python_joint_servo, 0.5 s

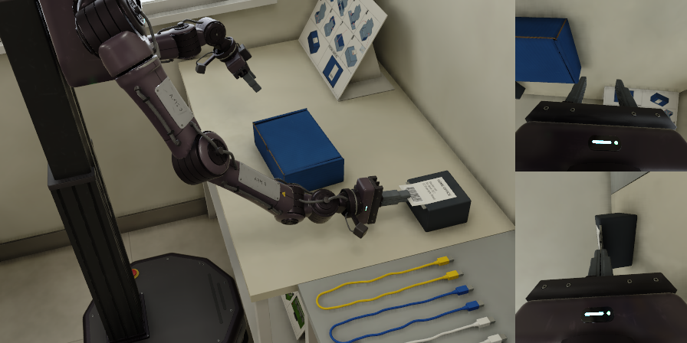R joints 21 25 -57 41 40 11 -30, 647 -315 81, 99 -1 -14, -14 0 -99, 0. L joints -28 -6 -7 123 21 -63 -20, 412 195 155, 50 0 -87, 0 100 0, 54. Torso joints 859. Base. Camera 113 -1299 1099, 14 75 -64, 97 -25 -8
right.servo_j([0.375, 0.431, -0.997, 0.713, 0.693, 0.191, -0.519])
right.gripper.move(0.000)
left.servo_j([-0.483, -0.107, -0.129, 2.139, 0.373, -1.106, -0.355])
left.gripper.move(0.054)
torso.move(0.859)
base.move(0.000, 0.000, 0.000)

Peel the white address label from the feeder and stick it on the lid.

right.servo_j([0.334, 0.632, -1.056, 1.070, 0.705, -0.007, -0.544])
left.servo_j([-0.479, -0.053, -0.140, 2.139, 0.337, -1.120, -0.272])
left.gripper.move(0.014)
